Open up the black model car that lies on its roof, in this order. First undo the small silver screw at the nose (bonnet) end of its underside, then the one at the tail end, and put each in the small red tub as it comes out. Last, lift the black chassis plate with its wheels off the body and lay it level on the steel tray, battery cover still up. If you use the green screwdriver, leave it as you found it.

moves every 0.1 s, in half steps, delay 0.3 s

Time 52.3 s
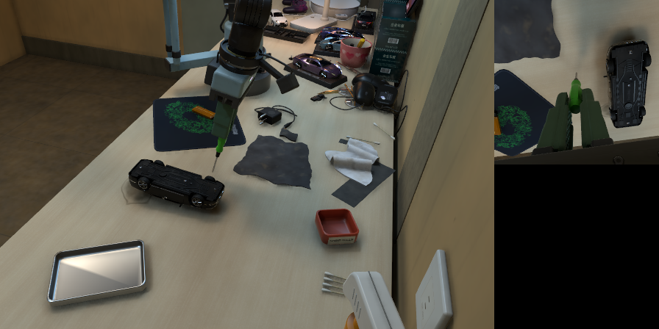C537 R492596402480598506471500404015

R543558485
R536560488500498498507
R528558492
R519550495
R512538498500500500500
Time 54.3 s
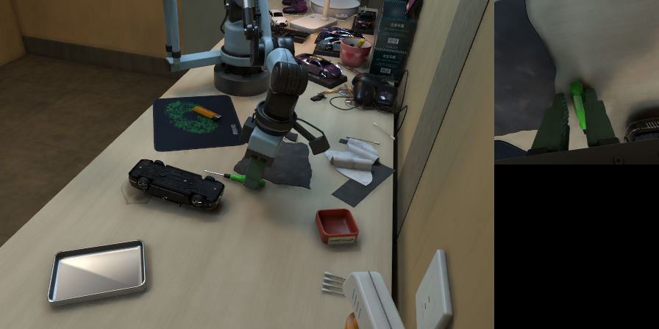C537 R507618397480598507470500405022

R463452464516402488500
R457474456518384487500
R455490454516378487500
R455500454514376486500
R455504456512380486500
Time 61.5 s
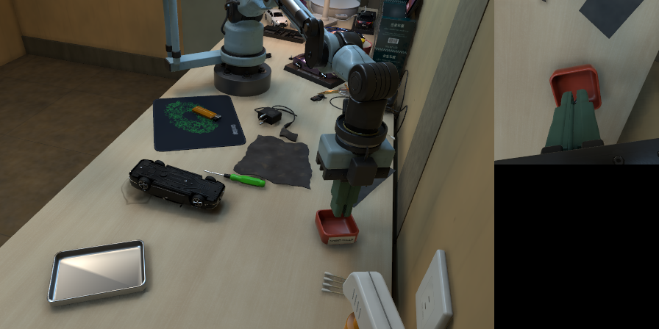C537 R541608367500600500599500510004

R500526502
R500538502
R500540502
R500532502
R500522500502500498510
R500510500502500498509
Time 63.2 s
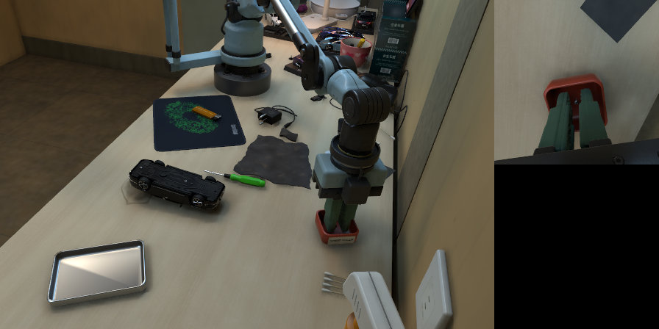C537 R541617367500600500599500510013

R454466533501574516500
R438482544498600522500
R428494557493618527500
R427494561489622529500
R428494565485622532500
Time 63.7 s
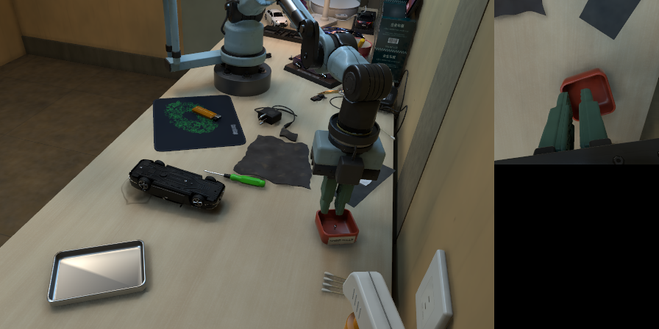C537 R537608370495600502599505486013

R432492566480620533500
R436492566476620535500
R441492565472616534500
R453494553475594530500
R467496539480568523500
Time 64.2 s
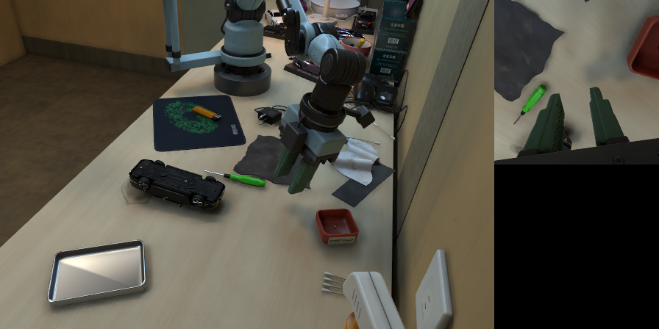C537 R520607385475597507541517411032

R482498521488536512500
R494500509495516505500
hold
hold
hold
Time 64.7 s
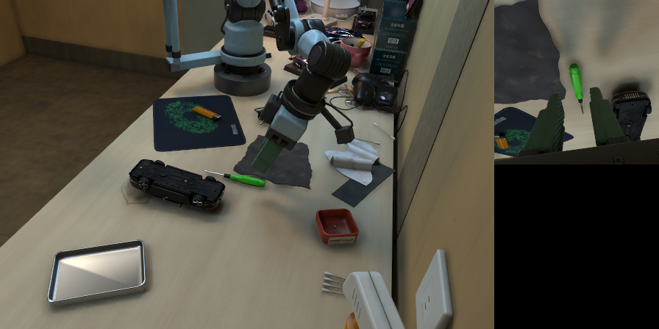C537 R510606396462592512472500404032

hold
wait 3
R500510500500500500497
R500522498
R500542498
R501552496
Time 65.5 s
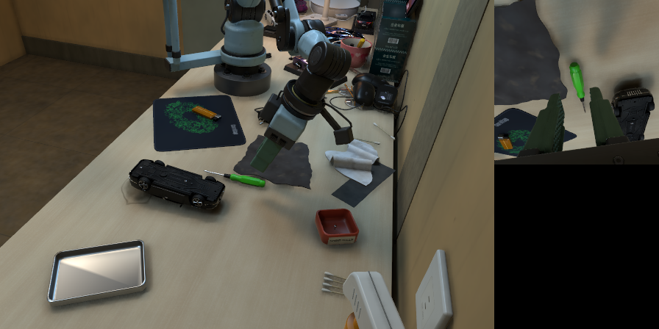C537 R510606396461591512470500405032

R502550498500498500497
R502538498
R500524500500500500497
R500514500
R500506500
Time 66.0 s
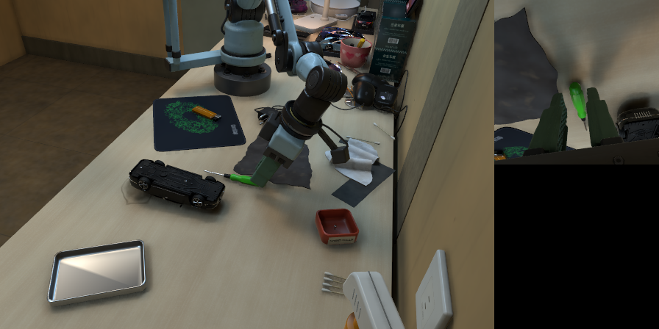C537 R510616396461591512471500404026

hold
hold
R500500500500500500497
hold
R500500500500500500497
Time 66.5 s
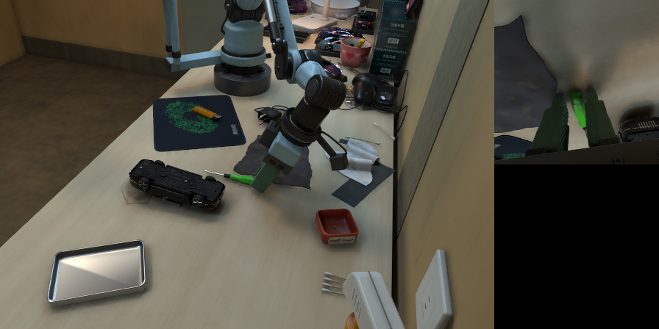C537 R510618396461591512470500405023

hold
R500500500500500500497
hold
R500500500500500500497
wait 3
R500484500
R498468500499500496500
R494448501494502485500
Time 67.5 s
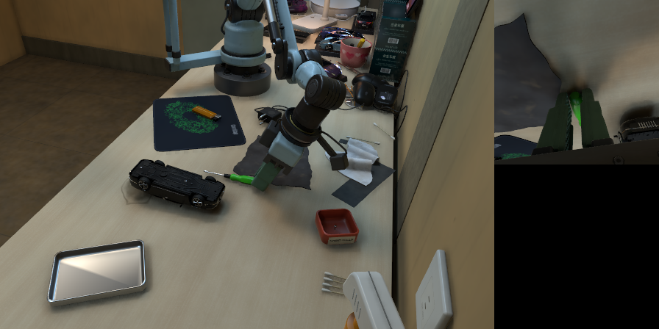C537 R510618396461591512470500405015

R488440502490504472497
R481438503486504459500
R477440502482506450500
R475444502481506446500
R477448502481508444500
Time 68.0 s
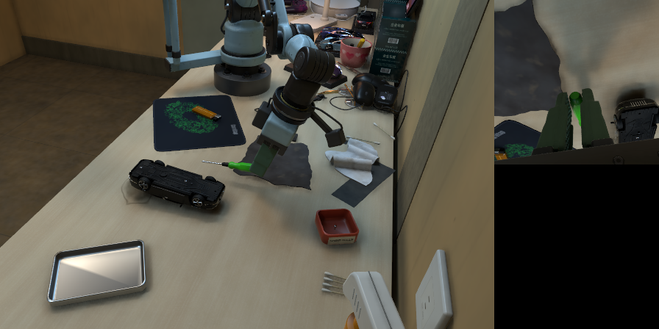C537 R508608396472596509469500405015

R477450504479508444500
R477452504479508444500
R477456502479506446500
R479462503478506448500
R479470503476508447500
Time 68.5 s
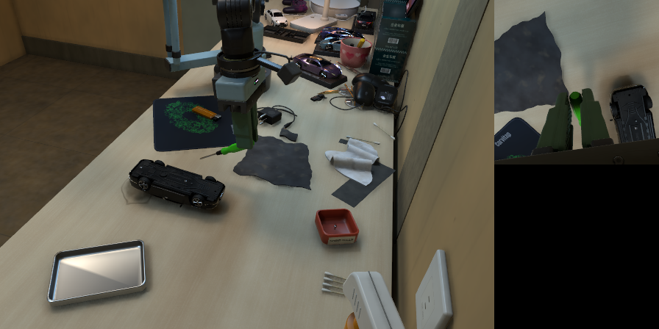C537 R503595397517598493463500407015

R479478503477508445500
R480488501477506445500
R480496501475506445500
R480506501474506447500
R482512501476506449500
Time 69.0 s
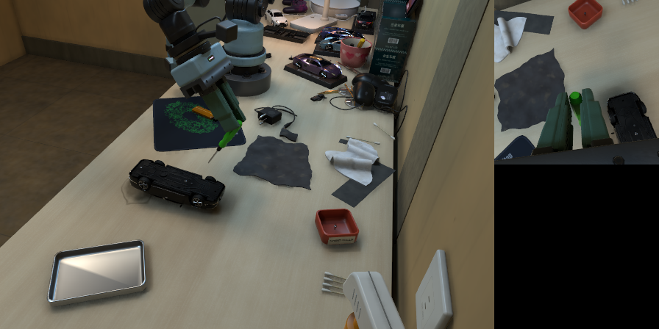C537 R498588397556579474458500409015

R488516502479504456500
R491516503482502464500
R489516504488500476500
R485514508
R476512512504500503500
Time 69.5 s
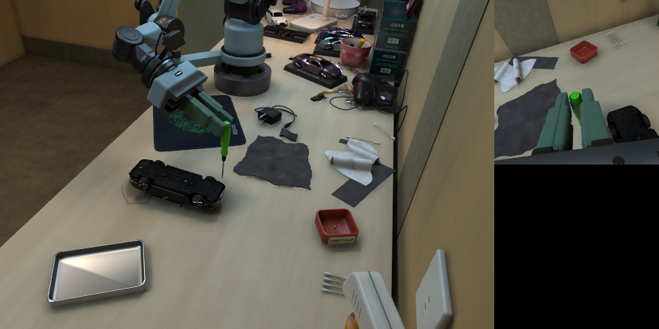C537 R493590398580544458454500411015

R471512515510500516500
R464516518514500527500
R464518520518500536500
R464522518520500540500
R466524519522500540500
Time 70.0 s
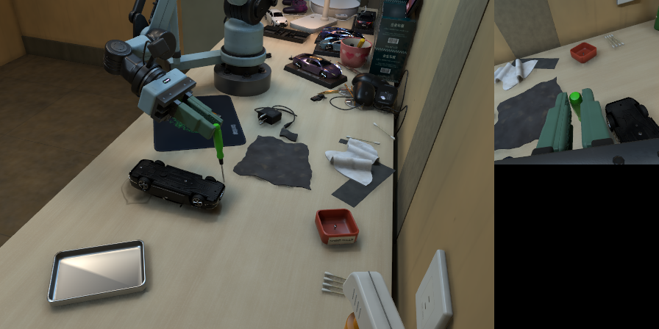C537 R488592400581541458454500411015

R469522517520500538500
R473516514520500538500
R491500503521500544500
R513484492525500547500
R533474483526500551500
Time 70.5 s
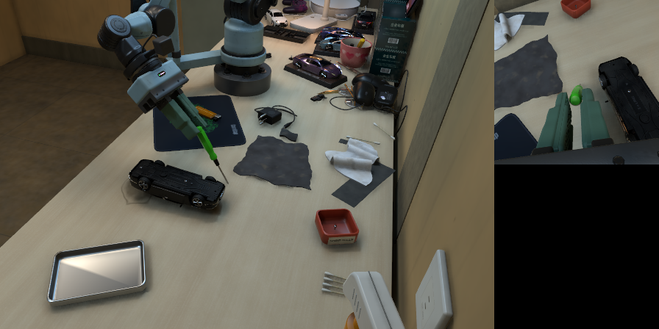C537 R480597405564569467453500411015

R540474478526500551500
R544478477524500549500
R542486479521500544500
R529498485513500531500
R518510491508500515500
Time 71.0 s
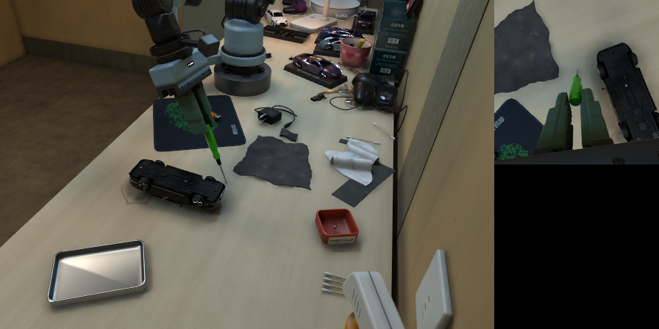C537 R485593402531594484454501411015

R509520495503500505500
R504528499
R502528498
R502526500
hold
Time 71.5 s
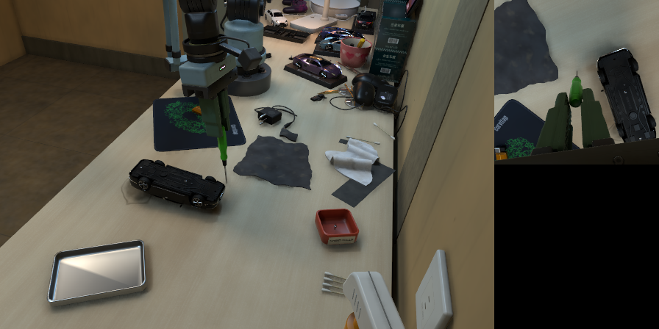C537 R491593399514599493454500411016

hold
hold
R500494500500500498490
R498474500500502498500
R490448498502512498500
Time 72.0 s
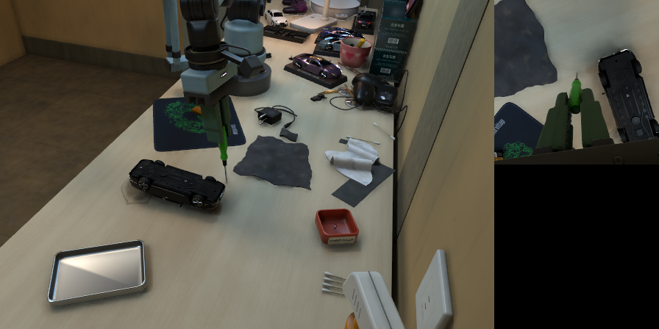C537 R491595399514599492454500411015

R476430498505524497500
R448430493507550493500
R422442491512578488500
R399466487516602487500
R389486486519614485500
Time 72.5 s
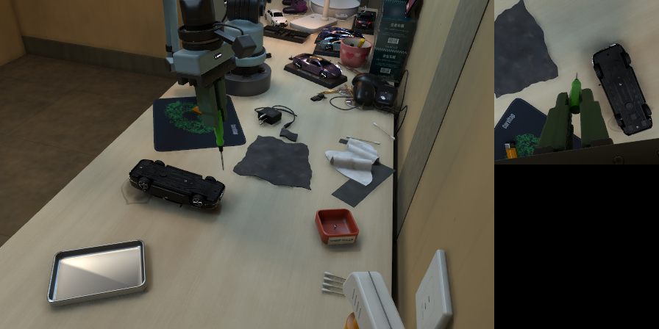C537 R488585398514599493445502417014

R381496484523620486500
R385498485523616484500
R403498486520598487500
R431500491516572490500
R460500495509540495500
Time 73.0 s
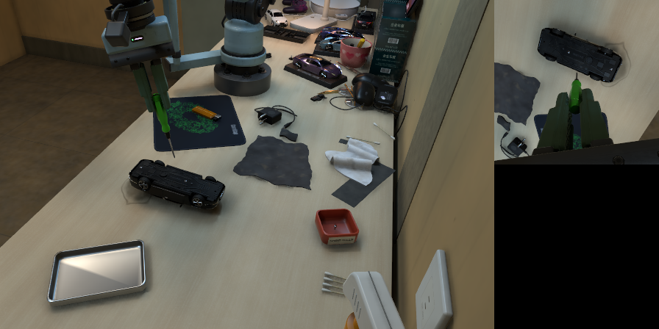C537 R464579395520598493403520489014

R484500499504516499500
R498500500
hold
hold
R500510500
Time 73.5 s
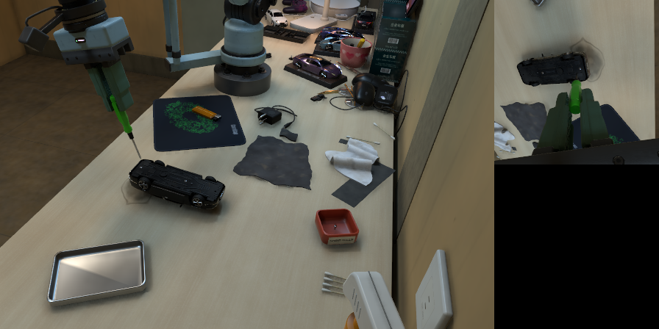C537 R451579394523597493409524533014

R500520500
R498524500
R498518500
R498512502
R498510502
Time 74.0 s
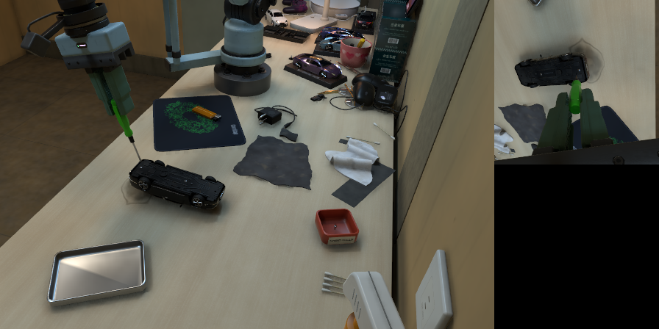C537 R451581394523597493409524533014

R496510501
R494512501500502500500
R493512503
R491512503500502500500
R491512503500502500500
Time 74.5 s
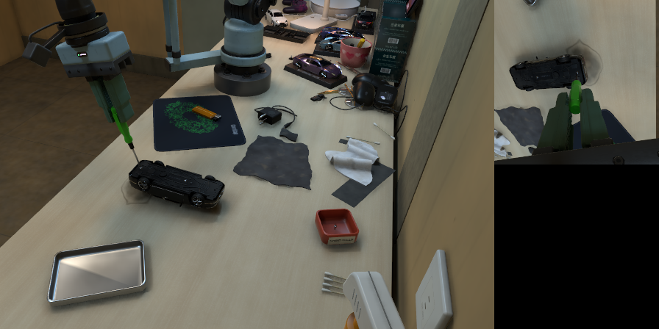C537 R450584394523597493409524533014

R489514502
R489514502500502500500
R491512503500502500500
R495510503
R498508502
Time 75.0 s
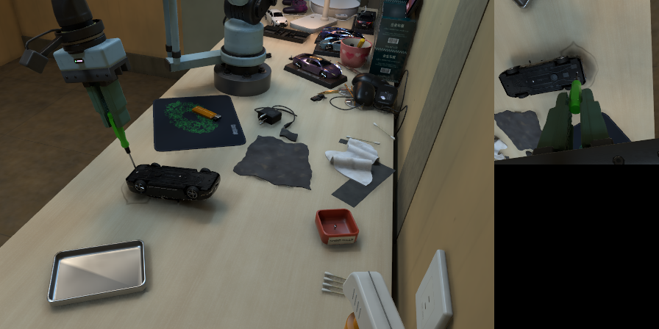C537 R448587394523597493409524534014

R500506500
hold
hold
R502504500498494500500
R502504500496484501500
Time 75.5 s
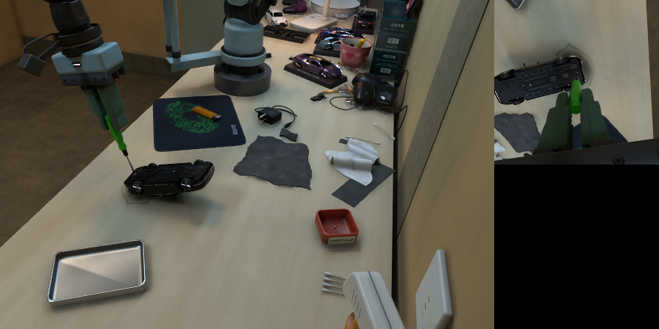C537 R447589395523597493410524535014

R502504500491462503500
R500504498485436504500
R500504498479406507500
R500504498472382508500
R502504500470372511500
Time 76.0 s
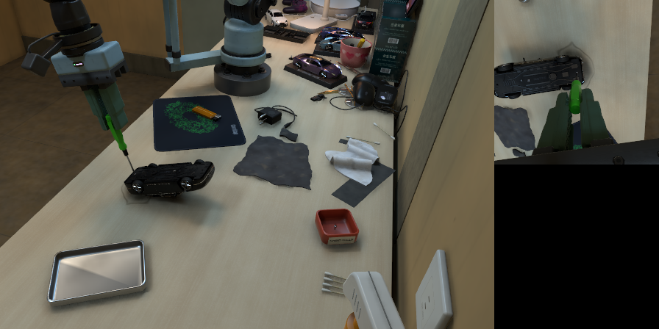C537 R447589395523597493405524520014

R502502498470368511500
R507500497471368513500
R507498497473366514500
R509496495475366514500
R509496497477366514500
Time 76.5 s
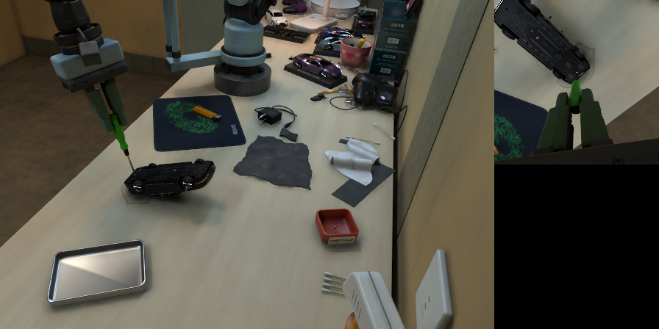C537 R447589395522597493430510429014

R509496495477368514500
R509494497480368513500
R507496497480366511500
R504498499480366509500
R500500498480366509500
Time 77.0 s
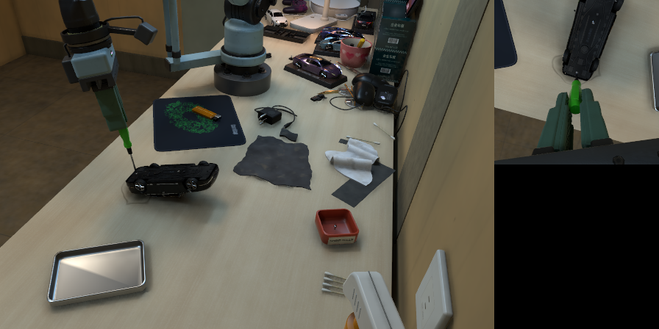C537 R449588394517598494531489406014

R500500498481368507500
R500500498481366507500
R500500500481366507500
R502500500481368507500
R500500500481366507500
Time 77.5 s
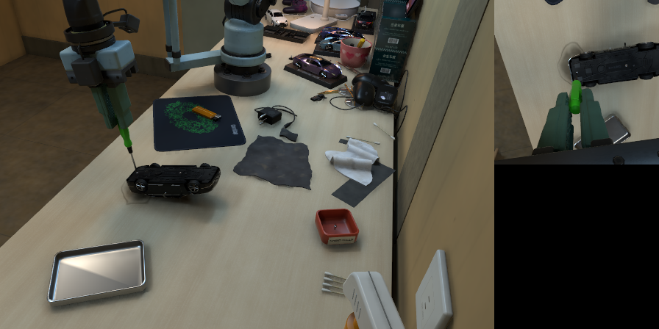C537 R450587394515599495598484487014

R502500500481368507500
R500500500479366507500
R500500500479366507500
R500500500479364507500
R502500502480366509500
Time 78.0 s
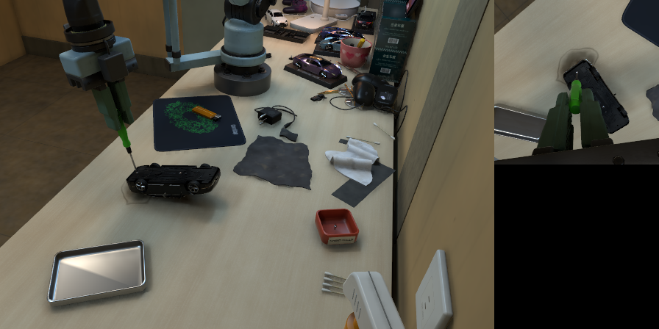C537 R450587394515599495557495582014

R502500502480366509500
R502500500483378507500
R502498500485394506500
R506492499489430502500
R511486498496472501500
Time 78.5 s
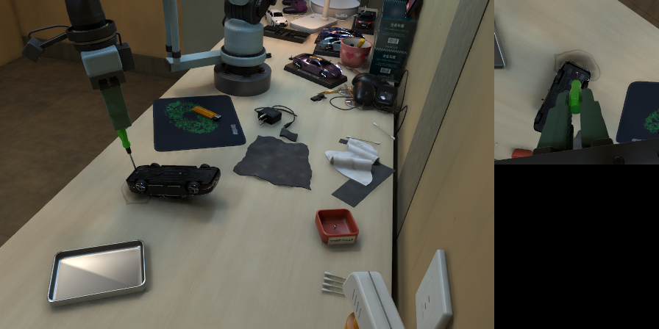C537 R450587394515599495453512587014

R509486497504522499500
R505490497509560497500
R500494498515596496500
R500498498517618495500
R500500500519630495500
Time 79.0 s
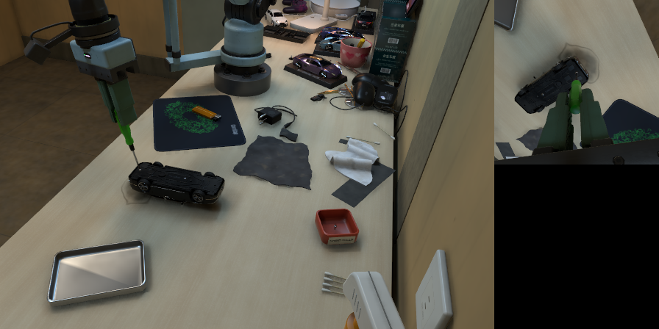C537 R452584393515599495429514569014

R498500500519632493500
R498500500519634493500
R498500500519634493500
R500500500521634493500
R500500500521634493500
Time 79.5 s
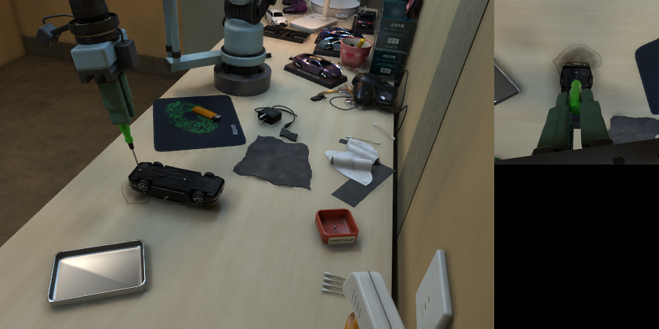C537 R452584393515599495519502598014

R498500500519634493500
R498500500519634495500
R498500500519634493500
R500500500519632493500
R500500502519632493500
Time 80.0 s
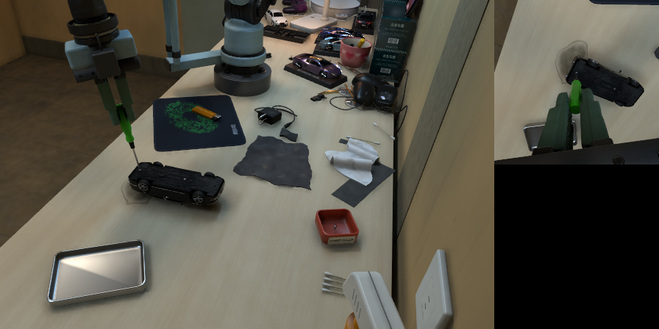C537 R452584393515599495595487527014

R500500502519632493500
R500500502519634493500
R500500502519634493500
R500500500519636493500
R500500500521634493500
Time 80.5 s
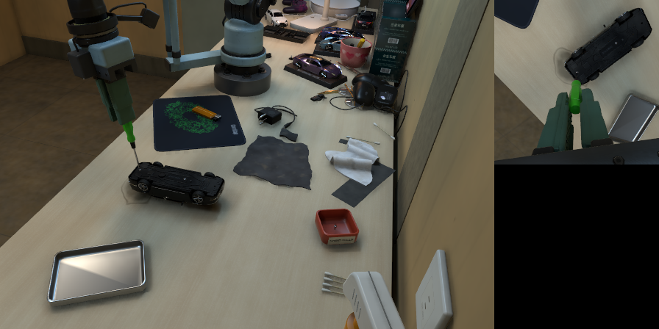C537 R451584393515599495566486426014

R502500500519634493500
R502500500519634493500
R502500500519634495500
R502500500521634493500
R502498500519632493500
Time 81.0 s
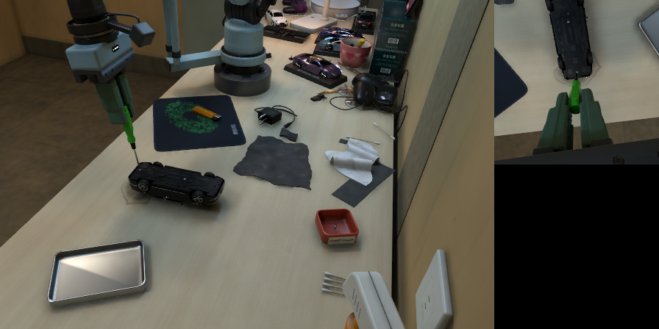C537 R452584393515599495463501407014

R500498500519632493500
R500500500517620495500
R500500500515604496500
R500500500511566498500
hold
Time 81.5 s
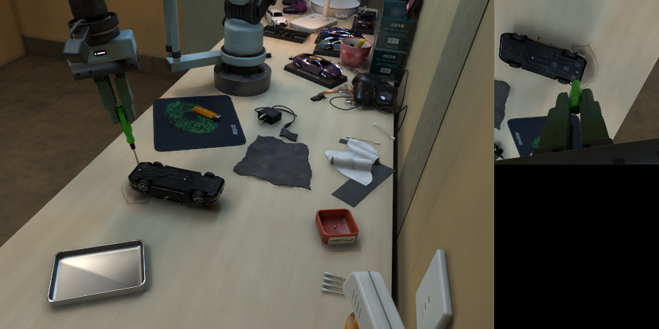C537 R452584393515599495402515490014

hold
R500500500500500500500
hold
R500502498
hold
R500506498
R498508500
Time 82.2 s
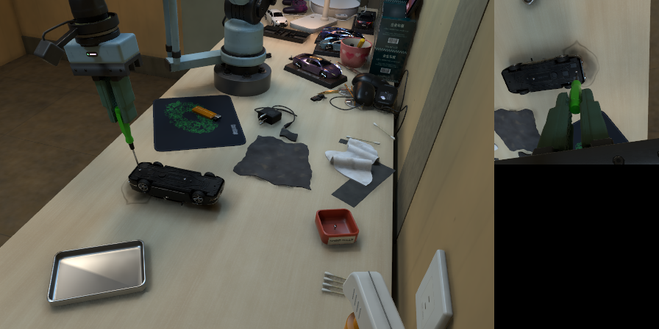C537 R452584393515599495406515529014

R494510499500498500500
R489512502500492500500
R491512503496464501500
R493508503489422502500
R498504500483388503500
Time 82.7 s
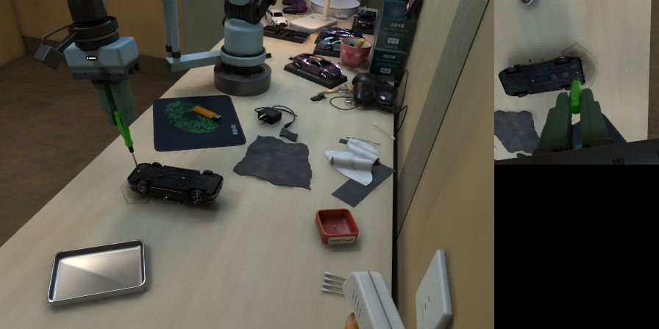C537 R451586393515599495405515528014

R500502500481372505500
R500502500481370505500
R500502500481368505500
R500502498481368505500
R500500498479368505500
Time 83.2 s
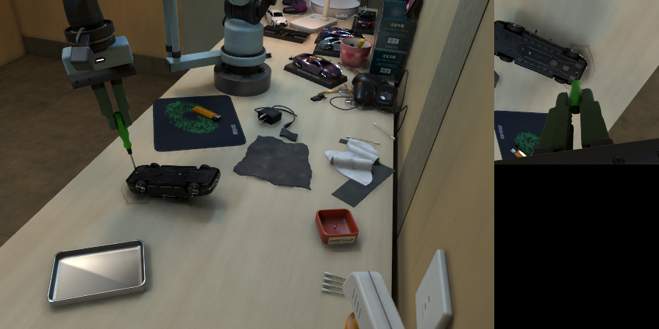C537 R450587393515599496411512456014

R500500498479370505500
R500502500481370505500
R500502500481368505500
R500502498481368505500
R500500498481368505500
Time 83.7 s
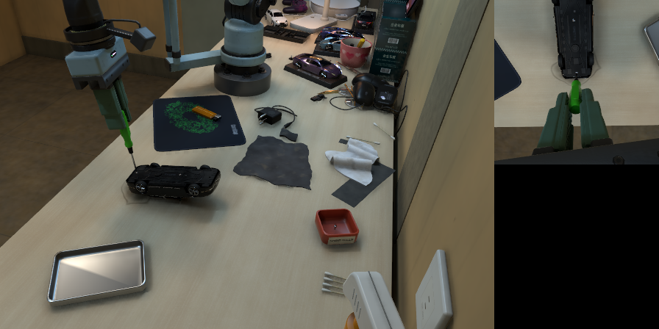C537 R450587393515599495497496400014

R500502498481368505500
R500502500481368505500
R500500500481368505500
R502500498479368505500
R502500498479368505500
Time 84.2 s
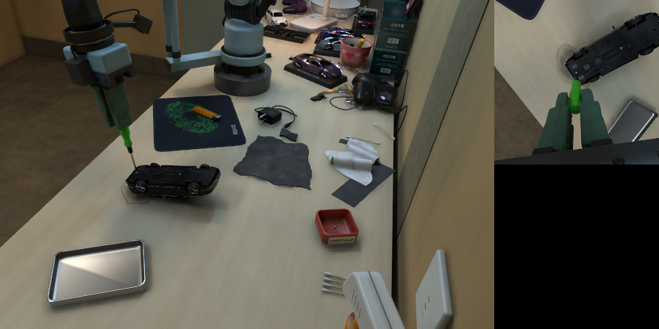C537 R450587393515599496586485452014

R502502500481370507500
R502502500481368507500
R502502500481368505500
R500500500481370505500
R502500500479370505500
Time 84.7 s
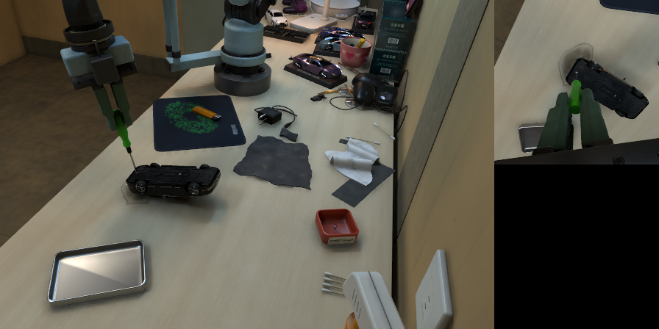C537 R450587393515599496583490555014

R500500500479368505500
R500502500481368505500
R500502502481370505500
R502500500483382505500
R506496501485404504500
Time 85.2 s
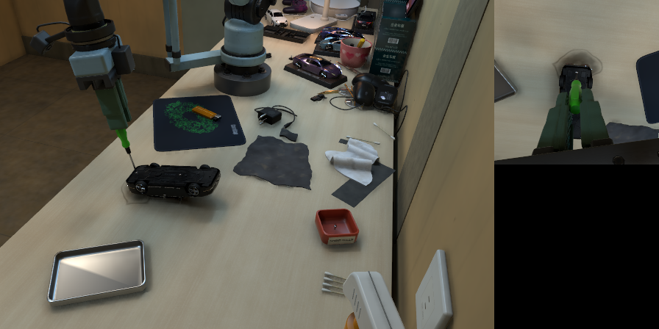C537 R450586393515599496490506599014

R509492497489436502500
R511488498494468501500
R509486497502512498500
R504490499511560498500
R500494498515600496500
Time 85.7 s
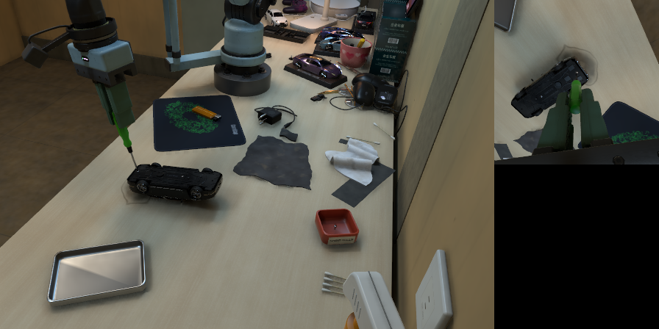C537 R451586393515599496423514562014

R500498498517620495500
R500500500519628495500
R500500500519630495500
R500500500521632495500
R498500500519632495500
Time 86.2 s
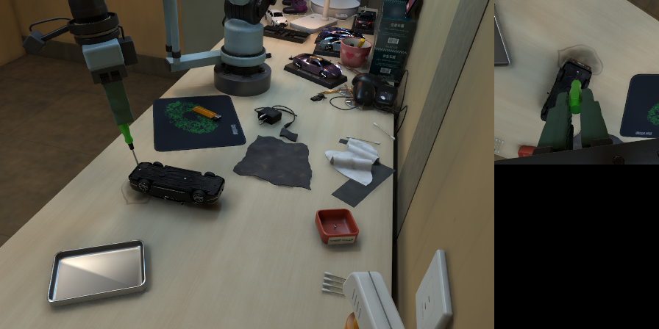C537 R452584392515599496475508596014

R498500500519630493500
R498500500519632493500
R500500500521632493500
R498500500521630495500
R498500500519630495500
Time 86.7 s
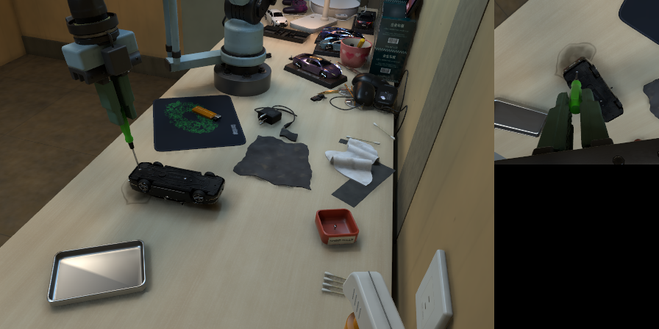C537 R452584392515599496573492568014

R498500500519632495500
R500500502519632495500
R500500502519632495500
R500500502519632495500
R500500500519630493500
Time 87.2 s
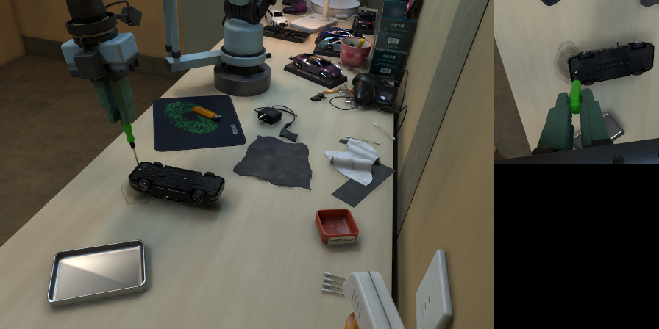C537 R452584392515599496593484467014

R500500500519630493500
R500500500519630495500
R502500502519630495500
R502500502519630495500
R502500500519632493500
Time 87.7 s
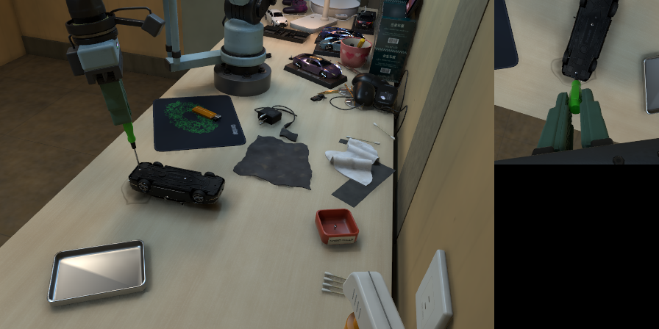C537 R452584393515599496513494401014

R500500500519632493500
R500500500521630495500
R502500500521632495500
R502500498519626495500
R502500500517614497500
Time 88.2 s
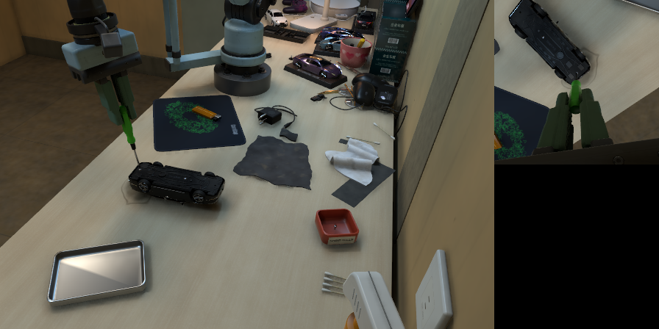C537 R452584393515599495420510441014

R500500500513584496500
R500500500506546499500
hold
R500498500500502500500
hold
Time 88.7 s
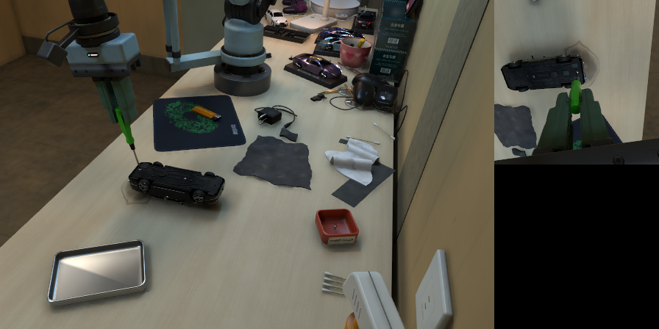C537 R452584393515599496405516526014

hold
R500502500
R498506500
R498508502
R493510503
R491512503500494500500
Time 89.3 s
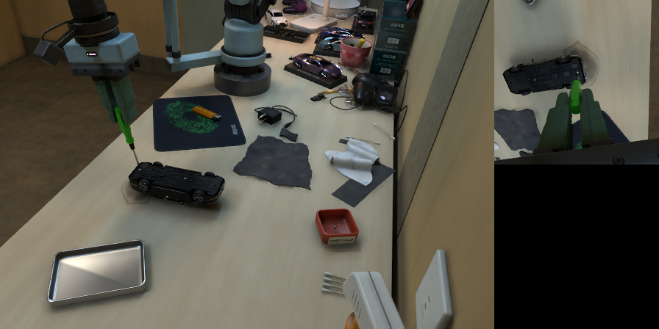C537 R452584393515599496406516529014

R489514502498482500500
R494510501491444503500
R496504501485404504500
R500502500481376505500
R500502500481370505500
